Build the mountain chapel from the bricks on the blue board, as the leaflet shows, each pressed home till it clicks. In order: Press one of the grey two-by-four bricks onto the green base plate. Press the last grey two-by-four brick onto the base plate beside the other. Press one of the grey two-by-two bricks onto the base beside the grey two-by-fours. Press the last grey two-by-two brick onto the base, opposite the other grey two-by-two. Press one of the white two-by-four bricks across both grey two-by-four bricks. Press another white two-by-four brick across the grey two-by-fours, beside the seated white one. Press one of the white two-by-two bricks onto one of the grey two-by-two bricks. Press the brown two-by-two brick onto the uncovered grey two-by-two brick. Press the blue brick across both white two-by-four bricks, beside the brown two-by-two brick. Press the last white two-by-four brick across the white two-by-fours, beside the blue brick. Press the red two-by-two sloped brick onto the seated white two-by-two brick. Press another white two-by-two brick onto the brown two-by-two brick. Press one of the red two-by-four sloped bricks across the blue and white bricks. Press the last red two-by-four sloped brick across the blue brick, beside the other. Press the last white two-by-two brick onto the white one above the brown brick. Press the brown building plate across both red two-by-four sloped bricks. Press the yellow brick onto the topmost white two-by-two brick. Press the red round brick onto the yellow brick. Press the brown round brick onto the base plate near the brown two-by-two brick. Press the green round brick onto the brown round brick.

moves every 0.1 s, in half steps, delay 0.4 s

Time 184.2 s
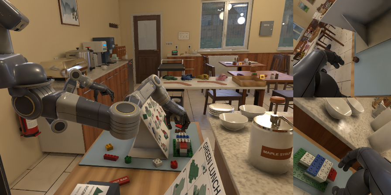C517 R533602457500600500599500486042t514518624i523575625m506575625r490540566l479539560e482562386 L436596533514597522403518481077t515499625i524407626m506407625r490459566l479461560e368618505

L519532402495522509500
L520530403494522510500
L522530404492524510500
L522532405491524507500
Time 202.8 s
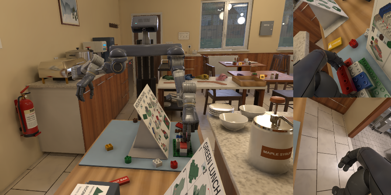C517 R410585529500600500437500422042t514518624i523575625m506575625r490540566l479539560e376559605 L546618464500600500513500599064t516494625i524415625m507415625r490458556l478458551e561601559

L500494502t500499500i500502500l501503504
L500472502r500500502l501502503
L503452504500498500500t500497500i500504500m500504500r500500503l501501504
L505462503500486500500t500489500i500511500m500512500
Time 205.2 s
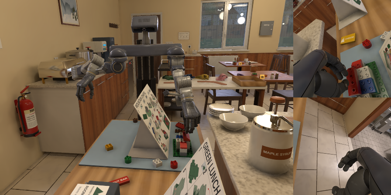C517 R410586529500600500437500422042t514518624i523575625m506575625r490540566l479539560e376559605 L548611465500600500487500599006t516462622i523441624m506441624r490460565l479461559e558599557

L503546504
L503548504i501498500
L502542502
L502528502t502501501
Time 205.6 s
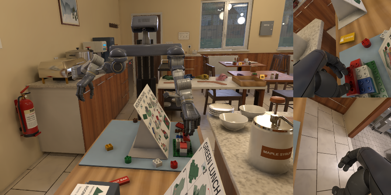C517 R410585530500600500437500422042t514518624i523575625m506575625r490540566l479539560e376559605 L547613465500600498487502599017t515469624i523439625m506437625r490460566l478461559e558600558

L502510502t501499500i500501500m500501499
L502492502t502495499i499503500m500503499r500500498l501500498
L502478502t502490497i499505499m500505498r500500497
L501474504r500500497l501500497
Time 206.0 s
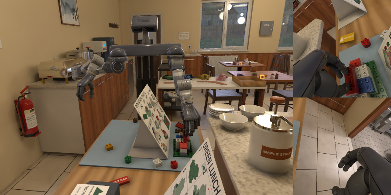C517 R410585530500600500437500422042t514518624i523575625m506575625r490540566l479539560e376559605 L548614465499600499487501599016t514468623i524437625m506437625r490460566l478461559e558600558

Lt499505502i500497501m500497502r500500502l500500502
Lt499509503m500496502r500500502l500500502
hold
Lr500500501
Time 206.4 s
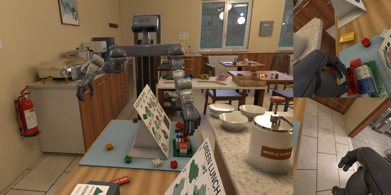C517 R411586529500600500437501422042t514518624i523575625m506575625r490540566l479539560e376560605 L548612464500600501487499599009t516464623i523440625m506440624r490460564l479461558e558599557

Lm500499500
hold
hold
hold
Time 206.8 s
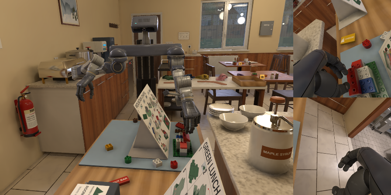C517 R410585530500600500437500422042t514518624i523575625m506575625r490540566l479539560e376559605 L548610465500600500487500599015t515468624i523438625m506438625r490460565l479461559e558599557

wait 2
L503484504500498500500t500508500i500492500m500492500
L502468512500494500500t500517500i500483500m500484500
L503470542498488500500t500524500i500479500m500477500
L507482574500484500500t500523500i500477500m500477500
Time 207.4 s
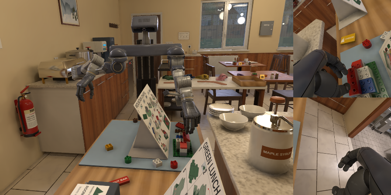C517 R410585529500600500437500422042t514518624i523575625m506575625r490540566l479539560e376559605 L548611465500600500487500599017t515469624i523437626m506437625r490460566l479461559e558599557

L510500592500482500500
L508514596500482500500
L509522598502480500500
L508524596502480500500t500501500
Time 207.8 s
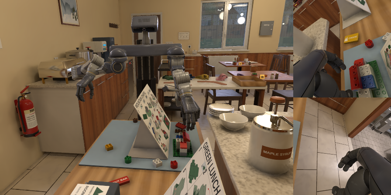C517 R410586529500600500437500422042t514518624i523575625m506575625r490540566l479539560e376559605 L548606471500600499480501598055t515488625i523419626m506418626r490460566l479461559e558600557

L507526596502482500500
L508528596502482500500
L508530594502480500500
L508532594502480502500
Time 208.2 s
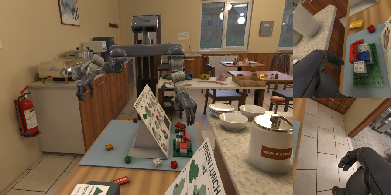C517 R410585529500600500437500422042t514518624i523575625m506575625r490540566l479539560e376559605 L550608491500600499466501594077t515499625i523407626m506407625r490460566l479461559e557610569

L508536592502482502500
L507538586502482500500
L506538568502484500500
L504538548502488500500
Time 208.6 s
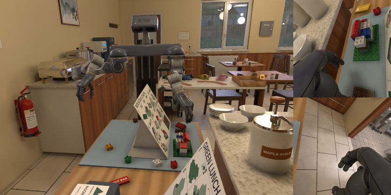C517 R410585529500600500437500422042t514518624i523575625m506575625r490540566l479539560e376559605 L551614512500600499453501588078t515499625i523407626m506407625r490460566l479461559e557618585

L503532528502492500500
L502524512500496500500
L503512504500498500500
L502504502
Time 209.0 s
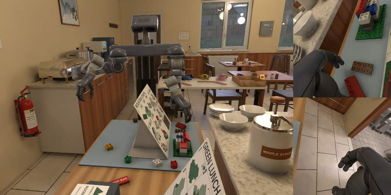C517 R410585530500600500437500422042t514518624i523575625m506575625r490540566l479539560e376559605 L552623528500600499442500581078t515499625i523407626m506407625r490460566l479461559e556623604

hold
hold
L502514502
L500528502t500497500i500503500m500503500
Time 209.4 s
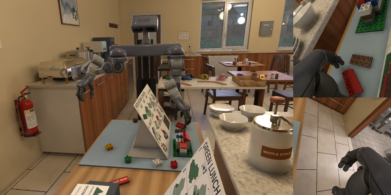C517 R410586529500600500437500422042t514518624i523575625m506575625r490540566l479539560e376559605 L552627531500600500439500580078t515499625i523407626m506407625r490460566l479461559e557623611

L501530504t500493500m500504500r500500499
L503524504t500498500i500502500m500503500r499500500
L502514502t500492500i500508500m500509500
L502506502t500489500i500511500m500512500
L500502502i500510500m500512500
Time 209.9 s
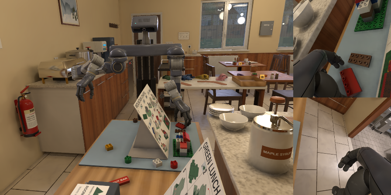C517 R410586529500600500437500422042t514518624i523575625m506575625r490540566l479539560e376559605 L552630531500600500439500580077t515499625i523408626m506407625r490460566l479461559e557623613

Lt500497500i500500499m500502500r501500500
Lt501484498i500505499m500507498r501499498l500500498
Lt502471496i499512499m500513497r500500497
Lt502467494i499515499m500516496r500500497l501500497
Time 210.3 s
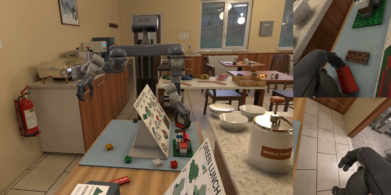C517 R410586529500600500437500422042t514518624i523575625m506575625r490540566l479539560e376559605 L552634531500600500440500580061t515491625i523415626m506416626r489460566l479461559e557623616

Lt502466493i499518499m499519496r500500497
L502490502i499518498r500500497l501499497
L502474502r500500497
L504448499498502500500r500500497l500500498
L505418495492506499500r500499497l500500498
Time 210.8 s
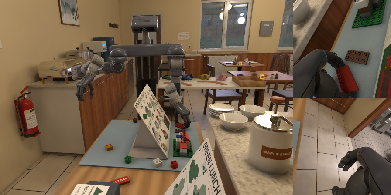C517 R410586529500600500437500422042t514518624i523575625m506575625r490540566l479539560e376559605 L552634531500600500439500580058t515489625i524416625m507416625r490460563l479461557e557623616

L516406485482510501500
L530410473474512500500
L546420460470512501500r499499498l500499498
L559430453466510502500
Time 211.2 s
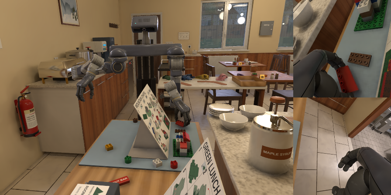C517 R410586529500600500437500422042t514518624i523575625m506575625r490540566l479539560e376559605 L553626530500600498440501580058t515490625i524417625m506417625r490460560l479460554e557623609

L567436454465510500500
L572438459467512498500r500499499l500499499
L577438466471512497500
L580438472477510496500
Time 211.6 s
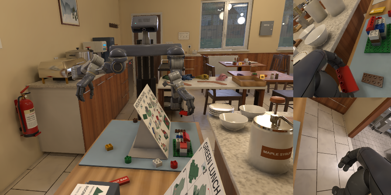C517 R410586529500600500437500422042t514518624i523575625m506575625r490540566l479539560e376559605 L560606522498598478448518583058t515490625i524417625m506417625r490459557l479460552e557623602

L583438474481510497500
L583440477487510496500
L588444483495510495500
L591448486503510493500e569456429
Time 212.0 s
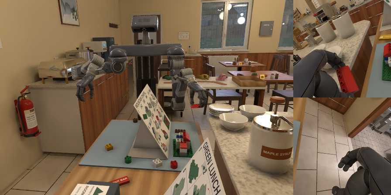C517 R410585529500600500437500422042t514518624i523575625m506575625r490540566l479539560e376559605 L576592512497590457456537582058t515490625i524417625m506417625r490458556l478458551e560621595

L595454488509510494500
L600462489515510493500
L601468487521508494500
L602474482526506496500
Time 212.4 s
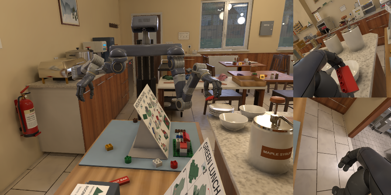C517 R410586529500600500437500422042t514518624i523575625m506575625r490540566l479539560e376560605 L595579507496588452464544582058t515490625i524417625m506417625r490458556l478458551e572614580

L601476472530504495500
L597474461532502497500
L589474452532500497500
L581478450530498495500
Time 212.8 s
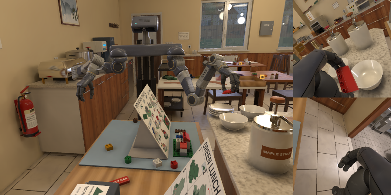C517 R411585529500600500437500422042t514518624i523575625m506575625r490540566l479539560e376560605 L614572504497593462471535589058t515490625i524417625m506417625r490458556l478458551e585603570

L573482451524498496500
L561492455516498497500
L544502462508498497500
L525512477
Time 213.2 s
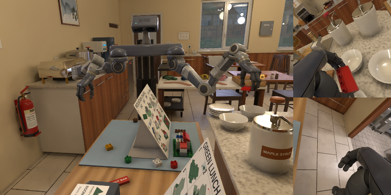C517 R411585529500600500437500422042t514518624i523575625m506575625r490540566l479539560e376560605 L638567496498599489474510596058t515490625i524417625m506417625r490458556l478458551e603575561

L508516490
L502510498
hold
hold
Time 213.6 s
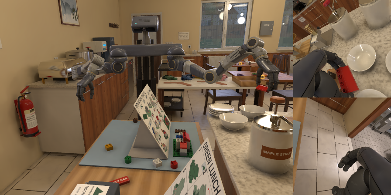C517 R411585529500600500437500422042t514518624i523575625m506575625r490540566l479539560e376560605 L650566487499600500474499597058t515490625i524417625m506417625r490458556l478458551e606561558

hold
hold
L498500500
L496500501
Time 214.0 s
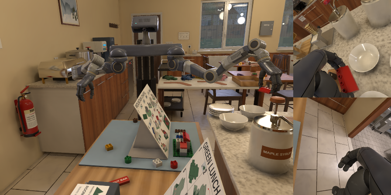C517 R411585529500600500437500422042t514518624i523575625m506575625r490540566l479539560e376559605 L651567486500600500473500596058t515490625i524417625m506417625r490458556l478458551e606562558

Lt501466493m500518496r500499500
hold
hold
B499500498
B497501489
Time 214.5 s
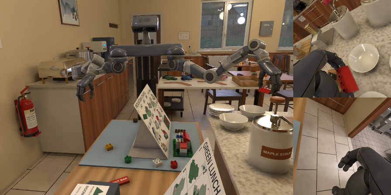C517 R411585529500600500437500422042t514518624i523575625m506575625r490540566l479539560e376559605 L650568486500600499473500596058t515490625i524417625m506417625r490457556l478458551e606563558

B494503475
B490504460
B487505448
B485507439
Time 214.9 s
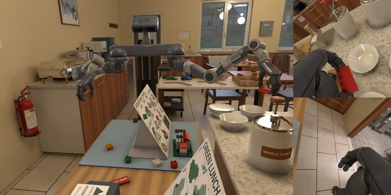C517 R410585530500600500437500423042t514518624i523575625m506575625r490540566l479539560e376559606 L650568485500600500474500597058t515490625i524417625m506417625r490457556l478458551e606563558

B483508433
B482508430
B483507430
B484507434
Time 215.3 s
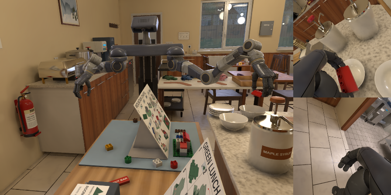C517 R400585548500600500427500432042t514518624i523575625m506575625r490540566l479539560e376559624 L631568472500600499487501599058t515490625i524417625m506417625r490457556l478458551e599563551

Lt503465493i498517498 B485506442
B488505452
B491504464
B495503479
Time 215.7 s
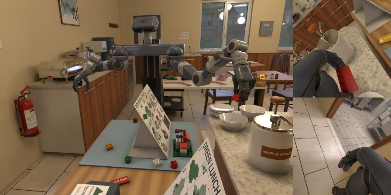C517 R387585583500600500413500451042t514518624i523575625m506575625r490540566l479539560e384560666 L594568454500600500511500599058t515490625i524417625m506417625r490457556l478458551e579563538

B499501490
B505500487
B513500471
B520500454
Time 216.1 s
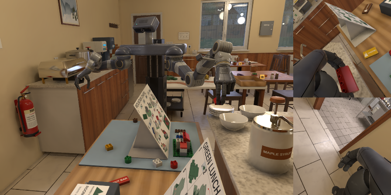C517 R385585600500600500408500461042t514518624i523575625m506575625r490540566l479539560e389560682 L576567449500600500522500598058t515490625i523417625m506417625r490457556l478458551e571563534

B524500444
B526500441
B524499444
B520499453
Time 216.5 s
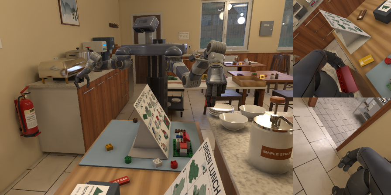C517 R380585607500600500405500469042t514518624i523575625m506575625r490540566l479539560e392559689 L557567440499600499530501595058t515490625i523417625m506417625r490457556l478458551e559562524

L506494508500500500500 B513500469
B505501487
hold
hold
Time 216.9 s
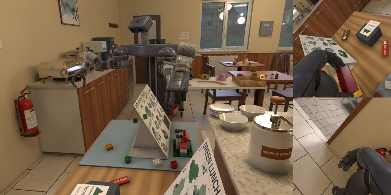C517 R370586619500600500401500485042t514518624i523575625m506575625r490540566l479539560e397560699 L516568425500600500546500589058t515490625i523417625m506417625r490457556l478458551e533563509

hold
hold
hold
L499500502
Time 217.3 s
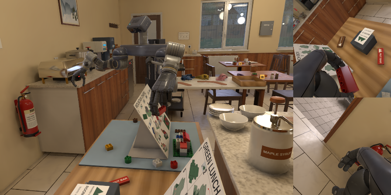C517 R370585622500600500401500488042t514518624i523575625m506575625r490540566l479539560e398560700 L512567424500600500548500588058t515490625i523417625m506417625r490457556l478458551e530562507

hold
hold
hold
E502500
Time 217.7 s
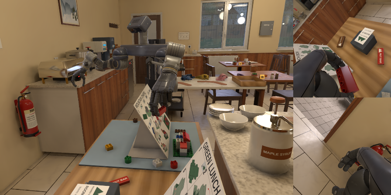C517 R369586622500600500401500488042t514518624i523575625m506575625r490540566l479539560e398559700 L512568424500600500548500588058t515490625i523417625m506417625r490457556l478458551e530562507

E516501
E543502
E577503
E608504
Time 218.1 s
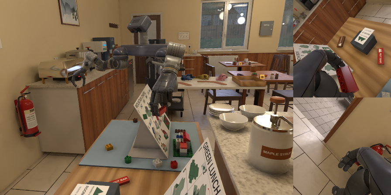C517 R370585622500600500401500488042t514518624i523575625m506575625r490540566l479539560e398559700 L512568424500600500548500588058t515490625i523417625m506417625r490457556l478458551e530562507

E630505
E641506
E639505
E624505
